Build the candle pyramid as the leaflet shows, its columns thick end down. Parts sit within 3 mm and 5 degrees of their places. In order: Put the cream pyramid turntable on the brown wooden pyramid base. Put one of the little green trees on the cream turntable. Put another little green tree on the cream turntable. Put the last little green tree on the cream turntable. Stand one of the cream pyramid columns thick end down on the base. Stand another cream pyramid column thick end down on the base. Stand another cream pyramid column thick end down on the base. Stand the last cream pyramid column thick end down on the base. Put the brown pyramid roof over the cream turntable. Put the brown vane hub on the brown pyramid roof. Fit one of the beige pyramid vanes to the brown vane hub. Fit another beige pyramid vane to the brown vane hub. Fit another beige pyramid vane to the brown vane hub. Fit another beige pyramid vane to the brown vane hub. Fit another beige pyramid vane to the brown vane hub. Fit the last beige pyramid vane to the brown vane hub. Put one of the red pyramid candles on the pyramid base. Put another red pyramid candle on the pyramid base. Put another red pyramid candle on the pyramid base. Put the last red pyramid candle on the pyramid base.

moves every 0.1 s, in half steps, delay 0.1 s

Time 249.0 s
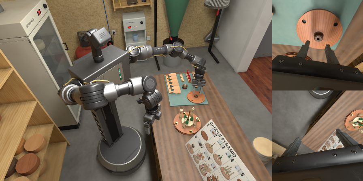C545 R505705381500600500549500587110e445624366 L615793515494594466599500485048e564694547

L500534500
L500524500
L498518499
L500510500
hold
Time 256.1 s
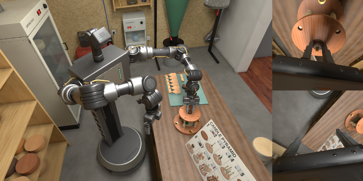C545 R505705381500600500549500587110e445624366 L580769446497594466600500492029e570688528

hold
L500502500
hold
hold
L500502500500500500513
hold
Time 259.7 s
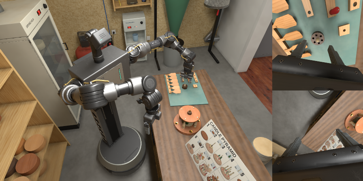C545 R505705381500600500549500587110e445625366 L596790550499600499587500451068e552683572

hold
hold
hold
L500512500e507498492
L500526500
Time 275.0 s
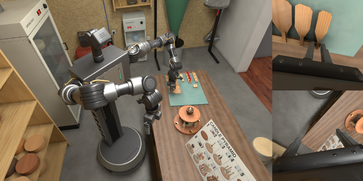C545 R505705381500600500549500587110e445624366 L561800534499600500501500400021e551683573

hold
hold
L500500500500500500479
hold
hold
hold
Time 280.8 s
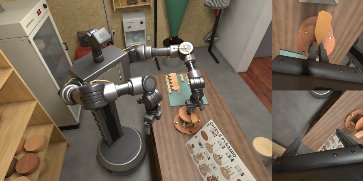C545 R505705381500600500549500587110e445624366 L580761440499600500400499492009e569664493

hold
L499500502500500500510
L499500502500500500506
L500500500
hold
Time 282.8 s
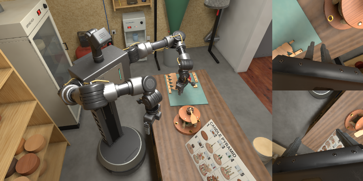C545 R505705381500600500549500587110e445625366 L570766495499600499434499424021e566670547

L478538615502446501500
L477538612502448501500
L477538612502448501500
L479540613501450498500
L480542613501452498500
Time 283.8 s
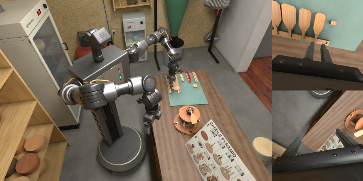C545 R504705381500600500549500587110e445624366 L561788546499600500500500400021e538679587

L499514502
L501502498500500500500
L498498499
hold
L500502500
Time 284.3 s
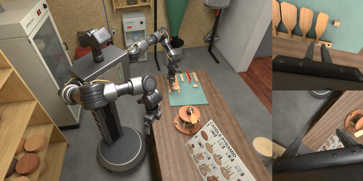C545 R504705381500600500549500587110e445624366 L561791547500600500501500400021e539679586

L500510500
L499520502
L497528501
L499534502499500502500
L500532500
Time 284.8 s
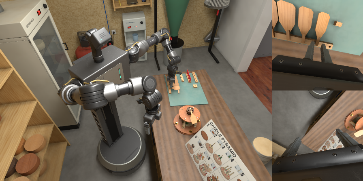C545 R505705381500600500549500587110e445624366 L560795547500600500501500400021e541679584

L500526500500500500500
L498520499
L498514499
L498508499
L500504500
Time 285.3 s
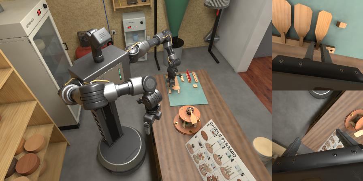C545 R505705381500600500549500587110e445624366 L560801547499600500501500400021e545681580

hold
hold
hold
L498498499500500500479
hold
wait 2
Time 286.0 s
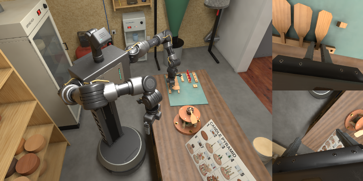C545 R505705381500600500549500587110e445624366 L560801547499600500501500400016e546681580

L500500500
hold
L500496500
L500486500
L500480500
L500478500
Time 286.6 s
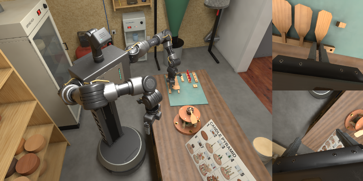C545 R505705381500600500549500587110e445624366 L560799547499600500501500400009e545681581

L500484500
hold
hold
hold
hold
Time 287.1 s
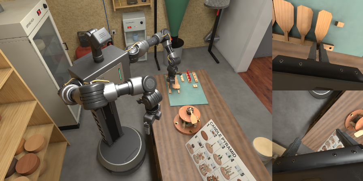C545 R505705381500600500549500587110e445624366 L561797547499600500501500400009e543680583

L501480492
L502460480500496500500
L509444452500486500500
L513440426500472500500
L520440406501458498500
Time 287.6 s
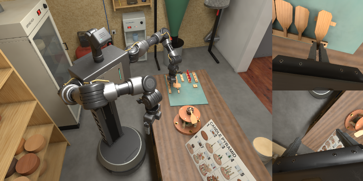C545 R504705381500600500549500587110e445624366 L562789541500600499507499400009e542679584

L522446398503446499500
L523452394503440499500
L522454393501438498500
L519454395501438498500
L518452397501438498500
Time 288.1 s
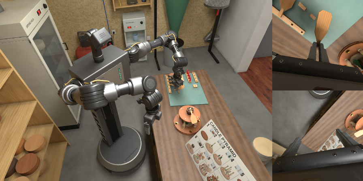C545 R505706381500600500549500587110e445624366 L567776515502600500552499415009e554679570

L521452395503438499500
Re500500500 L522452393503438499500e550476396
L522454393502438501500e543460392
L520454397503438499500e536450394
L520452397503438499500e528446387
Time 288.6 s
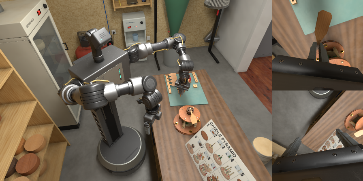C545 R505706381500600500549500587110e445624366 L572764489501600503588500453009e567674546

L518452397503438499500e519440388
L519454395502442501500e511448388
L521458395502448501500e504462390
L518472403500462500500e500480403
L516490417501476498500
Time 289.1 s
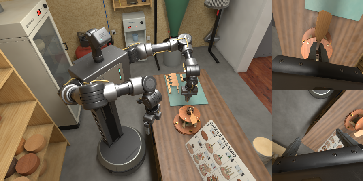C545 R504705381500600500549500587110e445624366 L577753463500600505600500500009e571661517

L511510447499488497500
L506522475
L502520494
L500508500500500500500
hold
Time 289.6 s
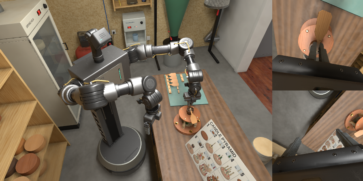C545 R505705381500600500549500587110e445624366 L579756453500600505600499508009e571662505

hold
hold
L499500502
L499502502
L499506502501500498500
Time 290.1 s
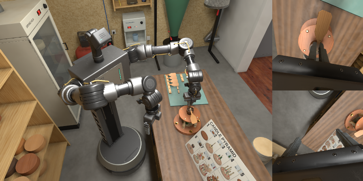C545 R504705381500600500549500587110e445624366 L579756453500600505600499508009e571662505

L500508500
L498510499
L498512499
L499512502
L499512502
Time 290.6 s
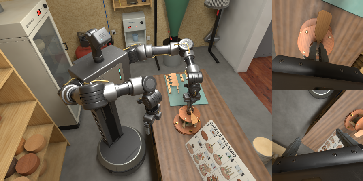C545 R504705381500600500549500587110e445624366 L579758453501600506600499508009e571664504

L499512502
L500508500
hold
hold
hold
hold
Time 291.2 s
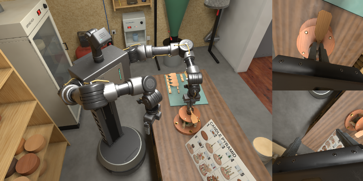C545 R504705381500600500549500587110e445624366 L579760454501600506600499508009e571665504

L500500500500500500510
L500500500500500500506
hold
hold
L500492500
L499478502
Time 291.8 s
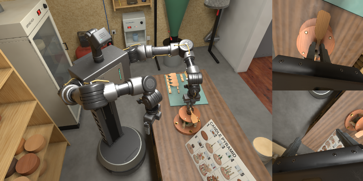C545 R505705381500600500549500587110e445624366 L579760454501600506600499508015e571665504

L496462513500498500506
L492456539500494500500e499472542
L486466569500484500500e498466566
L482490595499472502500e497480589
L479514613499460502500e495504608
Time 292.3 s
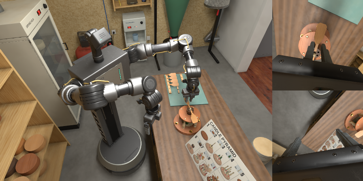C545 R504706381500600500549500587110e445624366 L577752463501600506599498515021e571660512

L479528617497452501500e490522616
L479536613498450499500e485532619
L479538613498448499500e477544619
L479538613500446500500
L479538611498448499500
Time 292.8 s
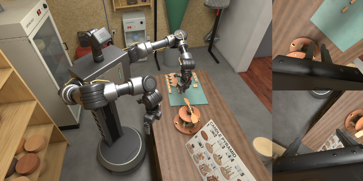C545 R505705381500600500549500587110e445624366 L572760491499600503584499554021e568665541

L479540613498448499500
L479538611498448499500
L479538613500446500500
L479538611501448498500
L479540611501448498500
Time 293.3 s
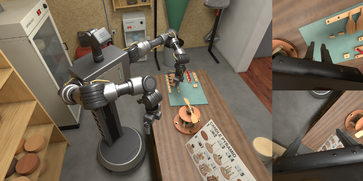C545 R505705381500600500549500587110e445624366 L567770519498600501551500586021e555675569

L479538613499448497500
L480540613499448497500
L479542611501452498500
L482546603501460498500
L484550589501472498500
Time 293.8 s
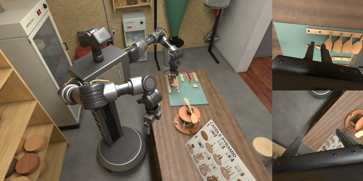C545 R504705381500600500549500587110e445624366 L562780547499600500509500600021e535681589

L489550566501484498500
L493544540e497492503
L497532516500498500500e513488494
Le513488494
hold
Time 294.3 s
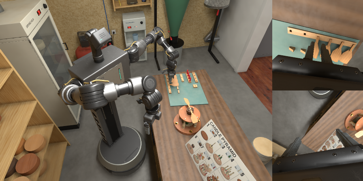C545 R505705381500600500549500587110e445625366 L560791559500600500499500600021e529681594

hold
hold
L500510500500502500500
L500522500500504500500
L500530500e529494480
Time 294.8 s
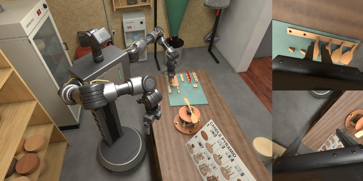C545 R504705381500600500549500587110e445624366 L560792559500600500500500600021e530680593

L500532500502502501500e538492472
L501532498e533496475
L500528500e528500479
L500520500e518502485
L497514501e516498488
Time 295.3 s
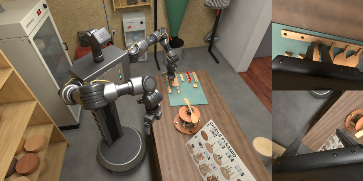C545 R505706381500600500549500587110e445624366 L560800559499600501501499600021e538679587

L501508498
hold
hold
hold
L500500500498500499479
hold
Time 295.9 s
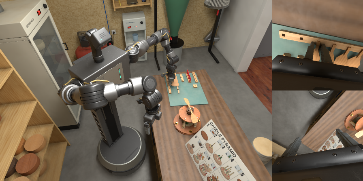C545 R505705381500600500549500587110e445624366 L560801559499600501501499600021e540679585

L499500502500500500500
hold
hold
hold
L498494499
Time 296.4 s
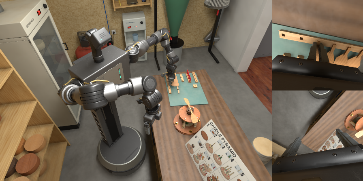C545 R505705381500600500549500587110e445624366 L560801559499600501501499600009e540679585

L498486499
L500480500
L499478502e493488510
L500484500
L498492499
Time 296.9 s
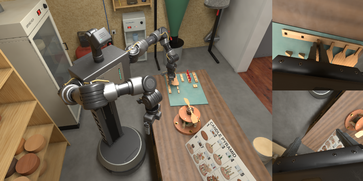C545 R504705381500600500549500587110e445624366 L560797559500600501501499600009e538678587

hold
hold
hold
L506484489
L514466475
L528456446
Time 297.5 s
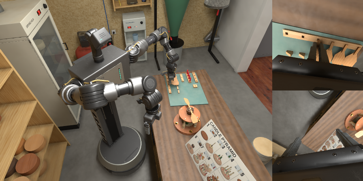C545 R505705381500600500549500587110e445624366 L561796559499600500501500600009e537677588

L540456420
L551462405
L555466400
L553470399
L553472399
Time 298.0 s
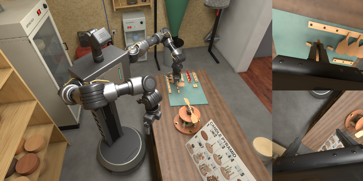C545 R505705381500600500549500587110e445624366 L571786540499600501501499600009e545679580

L554474398
L556474398
L554476398e555500413
L554478398501502498500
L554476398501508498500
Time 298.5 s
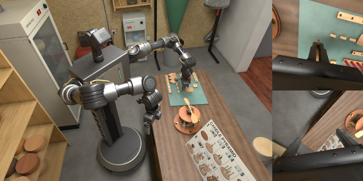C545 R505705381500600500549500587110e445624366 L584779515499600501501499600009e560681561

L552476397501512498500
L549474394500516500500
L547472393500518500500
L542468394500520500500e524482392
L539466393499522497500
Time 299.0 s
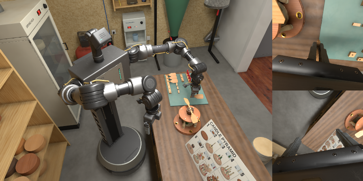C545 R505705381500600500549500587110e445624366 L597773489499600501511499599009e569680536

L530462392499522497500
L517460394500520500500e507476393
L499452397500520500500e501462404
L481446403501520498500e496450421
L453440418501520498500e492444445
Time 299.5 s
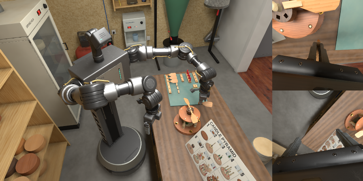C545 R505706381500600500549500587110e445624366 L603764462500600500529500596009e572674509

L432442432500518500500e493452468
L424460448499514502500e493460477
L434482458499508502500e494474479
L459508472e496492480
L481524486
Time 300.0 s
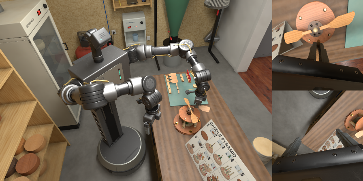C545 R504705381500600500549500587110e445624366 L588752445501600500542500591009e570663500

L497524497
hold
L499500502
hold
hold
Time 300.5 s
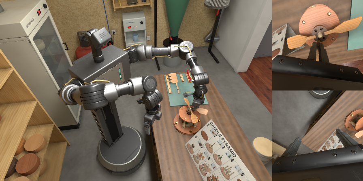C545 R505706381500600500549500587110e445624366 L586756444500600500542500591009e570664498

hold
hold
hold
L499502502
L499506502
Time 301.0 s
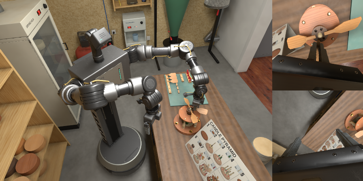C545 R505706381500600500549500587110e445624366 L586756444500600500542500591009e570664498

L500510500
L500512500
L500514500
L500514500
L500512500
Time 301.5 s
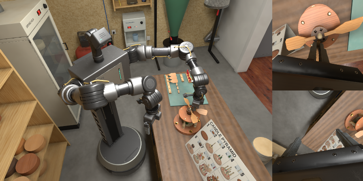C545 R505705381500600500549500587110e445624366 L586759444500600500542500591009e570666498

L498510499
hold
hold
hold
L500500500500500500510
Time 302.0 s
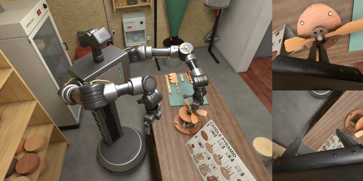C545 R505705381500600500549500587110e445624366 L586761444500600500542500591009e570667498

L500500500500500500506
hold
hold
L500494500
L500480500
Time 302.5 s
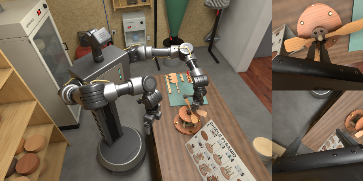C545 R505705381500600500549500587110e445624366 L586761444500600500542500591015e570667497

L498460506500500500506
L495442523
L489438549500498500500
L484454581500494500500e503468589
L478480607500492500500
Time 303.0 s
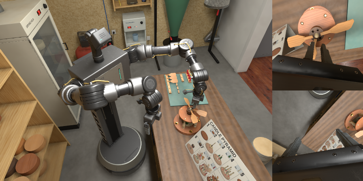C545 R505706381500600500549500587110e445624366 L585751448500600500542500591021e571662504

L476506620499490502500
L475522618499488502500
L477532617502486501500
L477536612502486501500
L477536612500488500500
